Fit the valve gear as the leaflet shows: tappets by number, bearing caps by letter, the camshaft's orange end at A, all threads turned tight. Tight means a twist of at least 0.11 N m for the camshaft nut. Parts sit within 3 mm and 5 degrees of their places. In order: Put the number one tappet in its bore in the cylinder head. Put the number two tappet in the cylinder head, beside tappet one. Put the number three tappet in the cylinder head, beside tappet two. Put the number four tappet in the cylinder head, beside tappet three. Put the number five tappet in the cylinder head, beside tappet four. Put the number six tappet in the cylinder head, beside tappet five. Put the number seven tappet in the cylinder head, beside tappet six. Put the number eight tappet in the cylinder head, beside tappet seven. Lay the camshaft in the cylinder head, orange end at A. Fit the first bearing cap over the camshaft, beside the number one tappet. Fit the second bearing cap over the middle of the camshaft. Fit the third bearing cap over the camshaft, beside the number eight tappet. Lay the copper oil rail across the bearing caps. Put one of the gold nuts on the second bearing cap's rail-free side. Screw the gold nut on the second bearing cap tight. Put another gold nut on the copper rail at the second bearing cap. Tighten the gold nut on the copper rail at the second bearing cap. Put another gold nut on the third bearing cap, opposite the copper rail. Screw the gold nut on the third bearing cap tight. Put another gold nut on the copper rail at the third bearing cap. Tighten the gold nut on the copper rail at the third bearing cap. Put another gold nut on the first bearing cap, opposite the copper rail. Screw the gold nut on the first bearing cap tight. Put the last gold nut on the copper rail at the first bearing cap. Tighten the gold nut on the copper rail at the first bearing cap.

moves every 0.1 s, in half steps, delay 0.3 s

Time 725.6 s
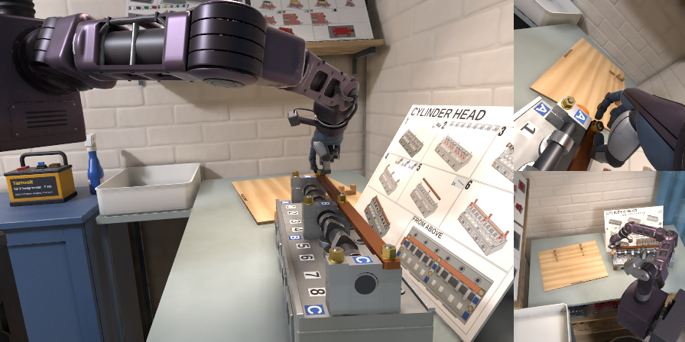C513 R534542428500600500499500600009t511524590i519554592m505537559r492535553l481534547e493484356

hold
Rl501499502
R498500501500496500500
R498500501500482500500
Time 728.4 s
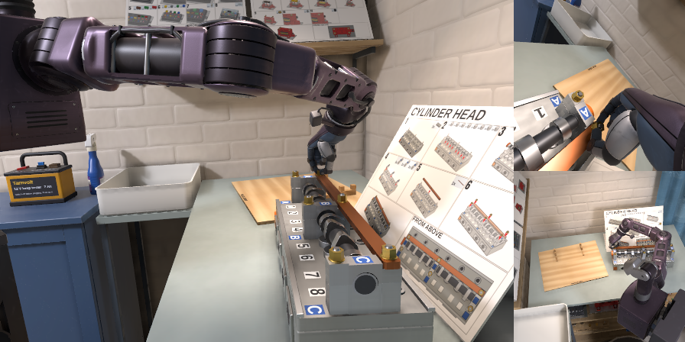C513 R533543428500600500463500593002t515528590i515549592m505536558r492534552l483533547e497488364

R499500498500530500500m500500497r500500498l500500498
R499500498500530500500
R499500498500528500500
R499500498500528500500i505478482m500501499r500501499l500501499
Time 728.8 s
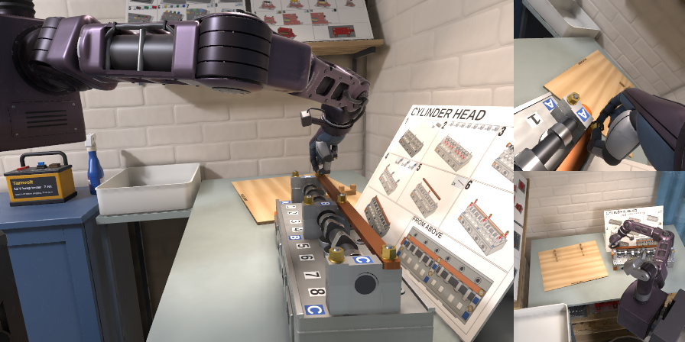C513 R533543428500600500481500598002t515528590i515549592m505536555r492534550l482533545e495487360

R499500498500528500500
R499500498500528500500
R499500498500528500500
R499500498500530500500m500501500r499501499l500501499
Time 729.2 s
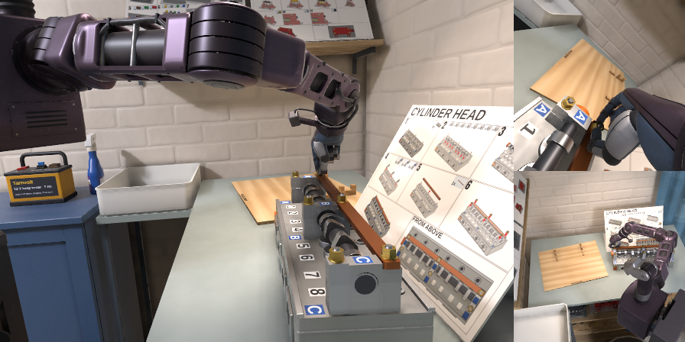C513 R534543428500600500501500600002t515528590i515549592m505537553r492534548l482534543e493485356

R499500498500530500500
R499500498498528501500
R499500498498528501500
R499500498500530500500
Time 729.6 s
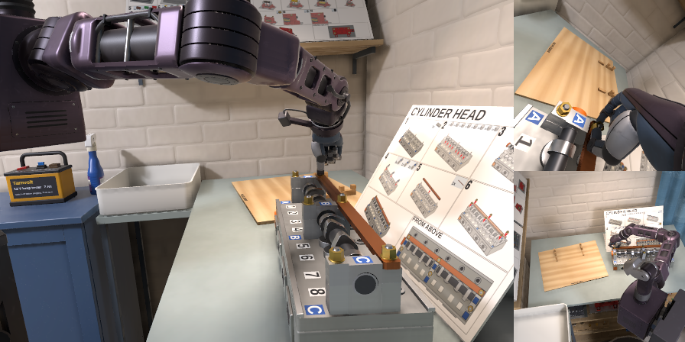C513 R534543428500600501521500598003t515528590i516549592m505538553r492535548l482535543e492484353

R499500498500530500500
R499500498500528500500
R499500498499528498500
R499500498499530498500
